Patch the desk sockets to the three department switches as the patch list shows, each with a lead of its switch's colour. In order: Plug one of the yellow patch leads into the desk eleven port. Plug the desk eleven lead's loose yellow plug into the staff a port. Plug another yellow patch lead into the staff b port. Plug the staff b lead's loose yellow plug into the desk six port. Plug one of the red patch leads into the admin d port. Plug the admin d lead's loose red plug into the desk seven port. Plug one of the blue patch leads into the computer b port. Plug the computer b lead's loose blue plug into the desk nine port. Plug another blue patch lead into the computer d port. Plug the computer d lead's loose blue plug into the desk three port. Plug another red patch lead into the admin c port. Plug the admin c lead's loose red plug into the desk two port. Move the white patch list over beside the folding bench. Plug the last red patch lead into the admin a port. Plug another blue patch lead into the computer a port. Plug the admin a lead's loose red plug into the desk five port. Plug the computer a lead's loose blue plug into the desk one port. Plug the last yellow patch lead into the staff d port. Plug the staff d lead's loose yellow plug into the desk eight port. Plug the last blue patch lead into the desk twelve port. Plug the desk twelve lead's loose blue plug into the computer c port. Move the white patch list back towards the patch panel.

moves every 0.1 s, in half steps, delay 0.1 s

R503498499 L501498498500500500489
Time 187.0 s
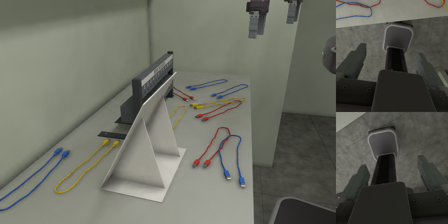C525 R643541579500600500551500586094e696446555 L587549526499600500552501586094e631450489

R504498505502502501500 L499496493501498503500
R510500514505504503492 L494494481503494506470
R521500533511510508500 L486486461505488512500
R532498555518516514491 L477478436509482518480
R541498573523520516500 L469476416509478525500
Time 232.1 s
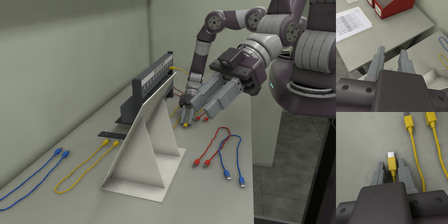C525 R519643522479572434405500531025e553537554 L516557367430553452444500583029e587469420

R502504501500502500500
hold
hold
R502502501
R502500501501500498475
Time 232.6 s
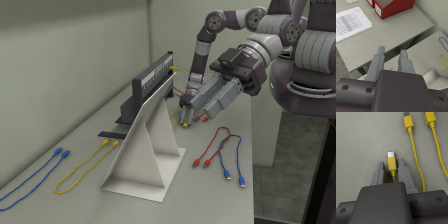C525 R519643522478572434405500532025e553537554 L516557367430553452444500583029e587469420

hold
R503500499
hold
hold
R503492499
R503480499
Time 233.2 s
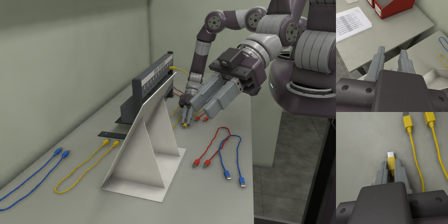C525 R519643522478572434405500532014e553537554 L516557367430553452444500583029e587469420

R503460499
R503446499
R503440499
R502440501
R502454501
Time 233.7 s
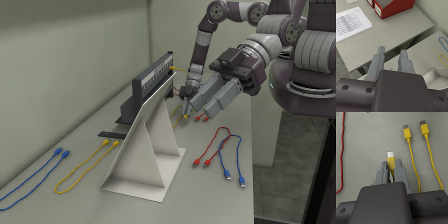C525 R519631522478572435405500532014e554526553 L516557367430553452444500583029e587469420

R503472499
R501486498
hold
hold
hold
R502496510500506500500
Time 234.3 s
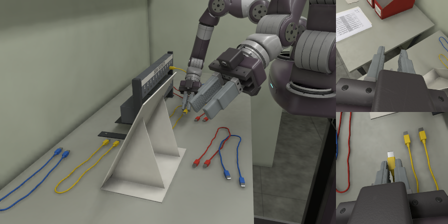C525 R519626522478572434405501532014e556520553 L516557367430553452444500583029e587469420

R501494519500514500500
R500492534502526501500
R500488547502538501500
R503486560500546500500
R502486566500552500500
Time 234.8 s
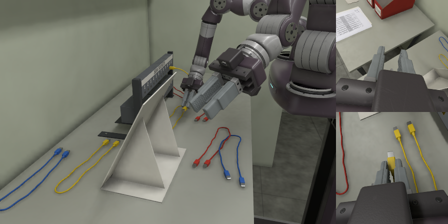C525 R519624529466572440413500549014e559517556 L516557367430553452444500583029e587469420

R501484571501554498500
R501484571501554498500
R502486569502552501500
R504486570502552501500e515480515 Le502500501
R501484571503554499500
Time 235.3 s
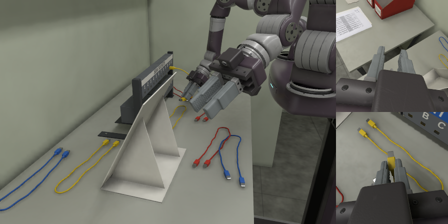C525 R519621548442572463447501585014e566512563 L516557367430553452444500583029e587469420

R501488571501554498500
R500490570500552500500
R496494568502552501500
R486506562503552499500
R476516555503548499500
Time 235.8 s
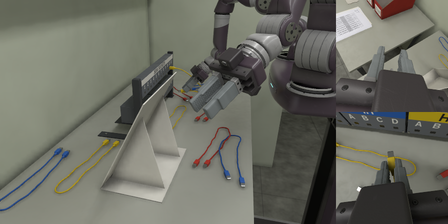C525 R519618567431573495493501600014e569508564 L516557368430553452444500583029e587469420

R469524538500536500500
R465528520500522500500
R471524508502512501500
R482514504502508501500
hold
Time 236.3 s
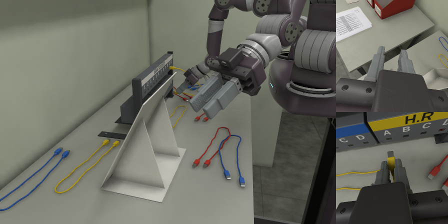C525 R511625576433573515522500598014e563515561 L516557368430553452444500583029e587469420

R498500499
hold
hold
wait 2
R498498499
R495498502
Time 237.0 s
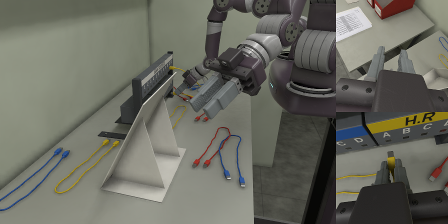C525 R510625576433573516524500597014e562516560 L516557367430553452444500583029e587469420

R489498503501500503500
R484498505502500505500
R482500504
R483500502
R485498503
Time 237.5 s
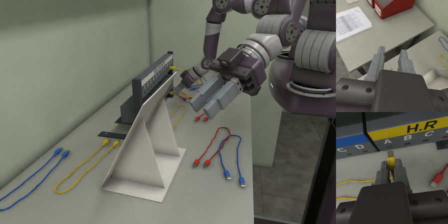C525 R506625577432571517524500597014e561517560 L516557368430553452444500583029e587469420

R487498504
R489498503
R492498503
R492498503
R492500503
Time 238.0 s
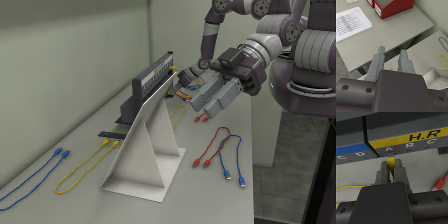C525 R503626578432571517524500597014e560518559 L516557367430553452444500583029e587469420

R492500503
hold
hold
R490498502
R485498503
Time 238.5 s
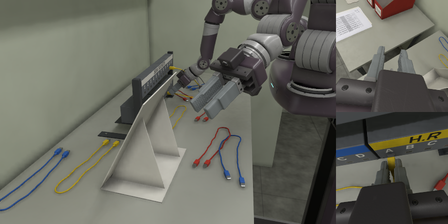C525 R502626578432571517524500597014e560519559 L516557367430553452444500583029e587469420

R479500505
R477500506
R477498506
R478496504
R479498505
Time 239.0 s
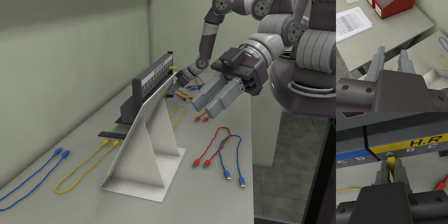C525 R501625578433572517524500597014e560519559 L517557367430553452444500583029e587469420

hold
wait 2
R479498505
R477496506
R477494506
R476494508
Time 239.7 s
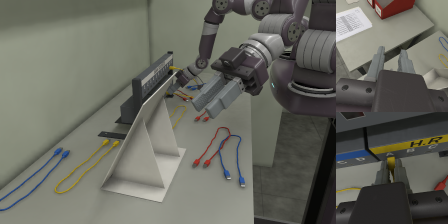C525 R501625578433573517524500597014e560519559 L517557367430553452444500583029e587469420

R474496507
R473498504
R472500506
R474502507
R474500507
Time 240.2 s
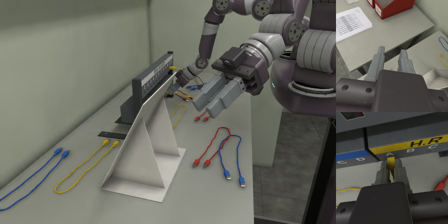C525 R501625578433573517524500597014e560519559 L517557367430553452444500583029e587469420

R474498507
hold
hold
R479498505
R486496502
R493496501
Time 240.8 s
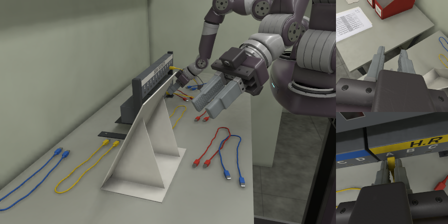C525 R501625578433573517524500597014e560519559 L517557367430553452444500583029e587469420

R498496499500498504510
R498496499
R498496499501500503500
hold
hold
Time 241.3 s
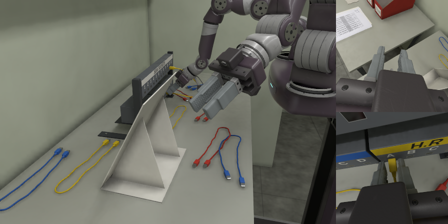C525 R500625578432571516523500597024e560519559 L516557367430553452444500583029e587469420

R504492500
R507484499
R513470498
R521454495499500497503
R540438489497500492500
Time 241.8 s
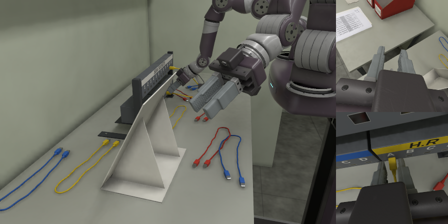C525 R501622578432571517524500597024e561515559 L516557368430553452444500583029e587469420

R555430486496500487500
R559432486495500484500
R556438488497500485500
R540454492498500487500
R526474493497500492500
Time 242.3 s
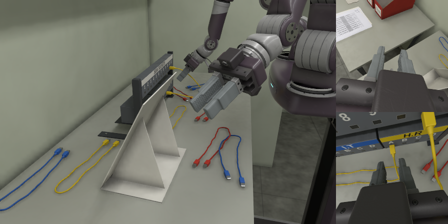C525 R515605575440579515524500597027e572495555 L516557367430553452444500583029e587469420

R513488498
hold
hold
hold
R498502490500494500500
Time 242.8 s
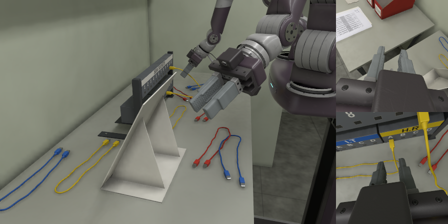C525 R518601574443581514524500597027e575491554 L516557368430553452444500583029e587469420

R494510477499488502500
R488520458498480504500
R481530441498470504500
R476538424499462506500
R475544415499458506500
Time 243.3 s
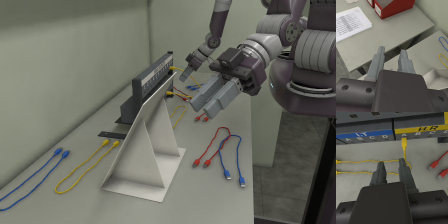C525 R515606565440580505509501600027e571495553 L516557367430553452444500583029e587469420

R475544410497456505500
R475544410496456507500
R475544410496454507500
R476544411498454508500
R476544411498454508500
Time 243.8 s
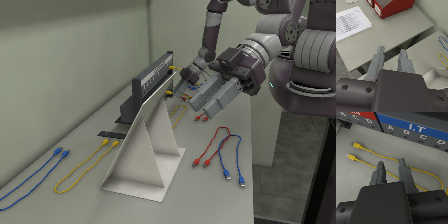C525 R507618542439577479469502595027e561508549 L516557367430553452444500583029e587469420

R478544412496456507500
R481540420497460505500
R484534431497466505500
R489522452497474505500
R494514472498484504500
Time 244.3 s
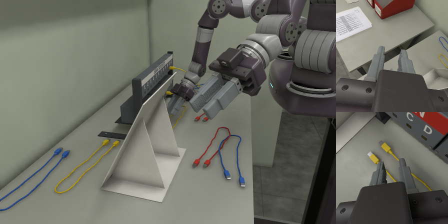C525 R501630520448573456436501577027e552522542 L516557367430553452444500583029e587469420

R498506487
hold
hold
hold
R497500501500500500497
R493504501500500500494
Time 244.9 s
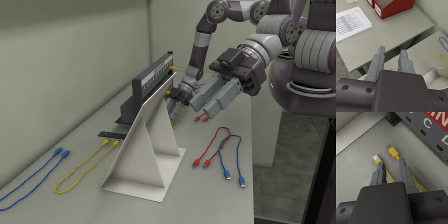C525 R500632516450572452431500572027e551525540 L516557367430553452444500583029e587469420

R485512499
R477518497500500500496
R472522497
R474524498
R482524500
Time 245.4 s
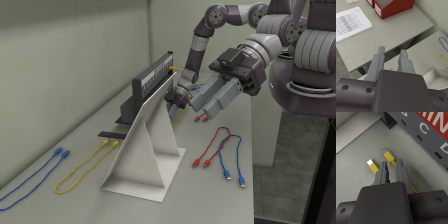C525 R494636515451572452431501572017e549531539 L516557367430553452444500583029e587469420

R493522501
R499518502
R502516501
R502510501
R502506501500500500519
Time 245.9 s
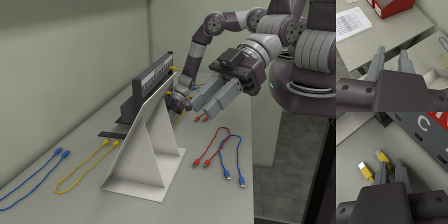C525 R492642515450572452431500572017e548538539 L516557367430553452444500583029e587469420

hold
hold
hold
hold
R501500498
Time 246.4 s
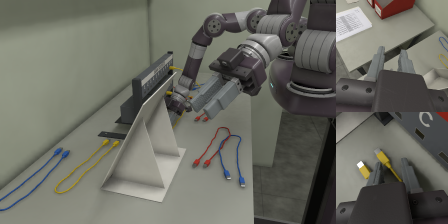C525 R492643515450572452431501572035e548538539 L516557367430553452444500583029e587469420

R501500494500500500496
R503500486
R502500479499500502494
R501500476
R503502477500498500500
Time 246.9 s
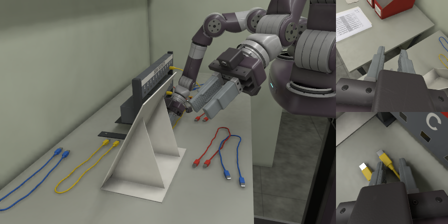C525 R492643512450572452431500572028e548538537 L516557368430553452444500583029e587469420

R501504485
R499506493
hold
R498506495498500499497
hold
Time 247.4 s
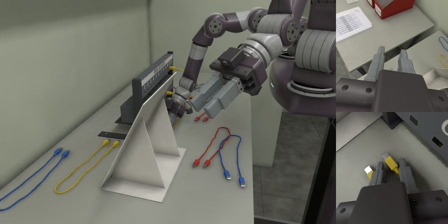C525 R492643510450572452431500572028e548538535 L516557368430553452444500583029e587469420

hold
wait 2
R501502494
R503500490498498499475
hold
hold
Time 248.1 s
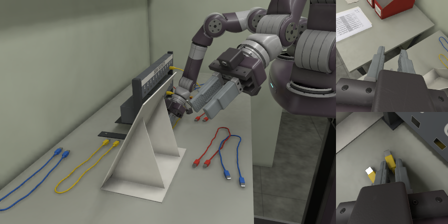C525 R492643509451572452430500572013e548538535 L516557367430553452444500583029e587469420

hold
R504498502
R504490502
R502480501
R502460501
R502446501
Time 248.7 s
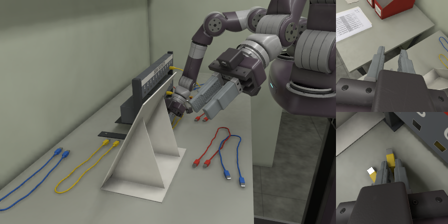C525 R492641508451572452430501572014e548536535 L516557367430553452444500583029e587469420

R502438501
R503440499
R503454499
R500472500
R500486500
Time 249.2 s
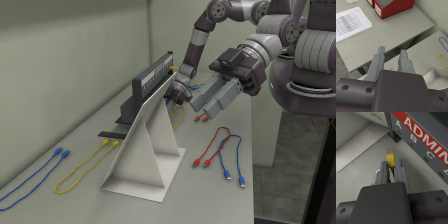C525 R492627508451572452431500572014e550523534 L516557367430553452444500583029e587469420

hold
hold
hold
R509498514500506500500
R514494530500512500500
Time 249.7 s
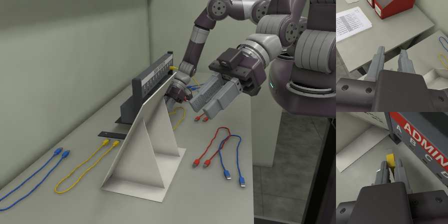C525 R492626508451572452430501572014e551522534 L516557367430553452444500583029e587469420

R524490553500520500500
R533486576502528501500
R541486591502534501500
R545486600500536500500
R546484603500538500500e521474551 Le502500501
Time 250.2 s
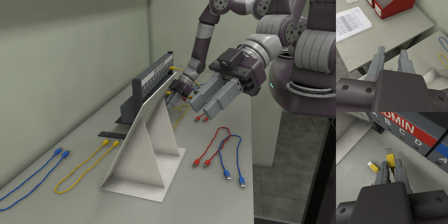C525 R499623524441572463447500585014e555516542 L516557367430553452444500583029e587469420

R546484603501540498500
R547486604501540498500
R547486604503538499500
R547484604503540499500
R548484602501540498500
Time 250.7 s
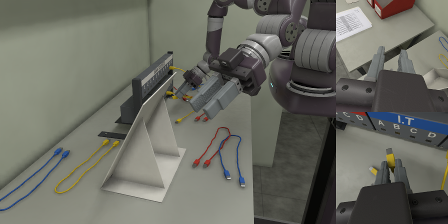C525 R511620552433572486480500598014e562510556 L516557367430553452444500583029e587469420

R541488598501538498500
R534494595501536498500
R517506583502534501500
R500518570502530501500
R480528546501520498500
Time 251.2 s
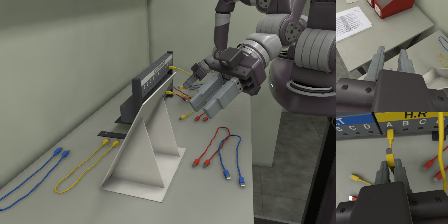C525 R520618577432573509513500599014e570508566 L516557368430553452444500583029e587469420

R467532524501512498500
R472526510
R482514504502504501500
R493504501
hold
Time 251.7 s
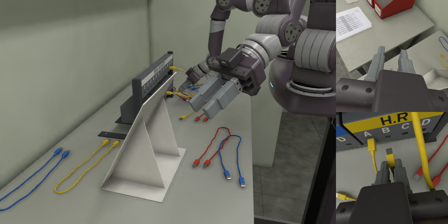C525 R514625584434573517524499597014e566515566 L516557368430553452444500583029e587469420

hold
hold
R497498501
R495498502
R489500503
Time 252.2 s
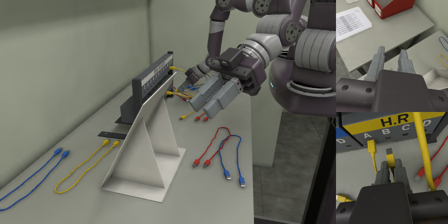C525 R513625584434573517525499597014e566516566 L516557368430553452444500583029e587469420

R484500505
R482498504
R485498503
R487498504
R487498504499500502500
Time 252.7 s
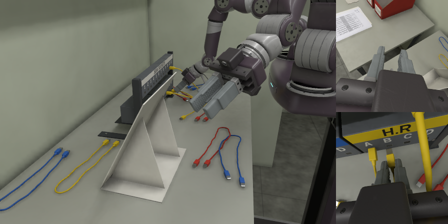C525 R509625586434573517525499597014e564517565 L516557368430553452444500583029e587469420

R487500502
R489500503
R489498503
R487498504
hold
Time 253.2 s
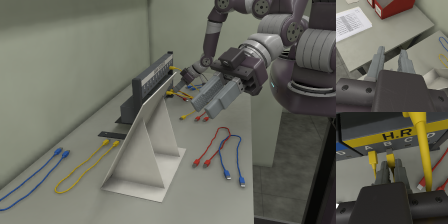C525 R508626586434574517525500597014e564518565 L516557367430553452444500583029e587469420

hold
R484498505
R481500506
R478500507
R473500508
R471498508
R471496508
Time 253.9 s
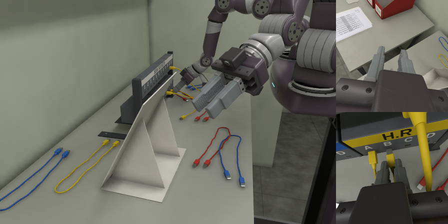C525 R508626586435574516525500597014e564518565 L517557367430553452444500583029e587469420

hold
R471498508
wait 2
R474498507
R478498507
R487498504
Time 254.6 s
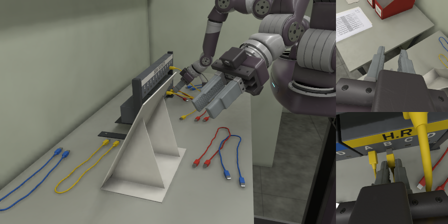C525 R507626586435575517525500597014e564518565 L517557367430553452444500583029e587469420

R496498503
R508496497
R521496495
R529498492
R528496494
